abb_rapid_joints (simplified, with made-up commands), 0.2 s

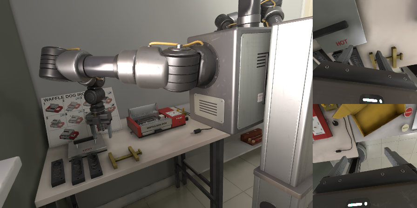R joints -39 137 52 117 -75 31 156, 450 -337 312, 0 0 -100, 0 -100 0, 110. L joints 101 50 -117 95 -71 6 -79, 521 413 88, 0 0 -100, -55 -84 0, 68. Torso joints 724. Base. Camera -311 540 452, 85 -45 -27, -49 -87 -9
T_ROB_R: MoveAbsJ [-39.2,136.6,52.4,117.3,-74.6,31.1,156.1], v10, fine, tool0;
T_ROB_R: g_MoveTo 110.0;
T_ROB_L: MoveAbsJ [101.2,50.0,-117.3,95.0,-70.8,5.5,-79.0], v10, fine, tool0;
T_ROB_L: g_MoveTo 68.3;
Set_torso [724.1];
Set_base [0.0,0.0,0.0];

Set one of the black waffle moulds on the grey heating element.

T_ROB_L: MoveAbsJ [101.3,55.9,-117.8,92.7,-71.5,4.9,-78.5], v300, fine, tool0;
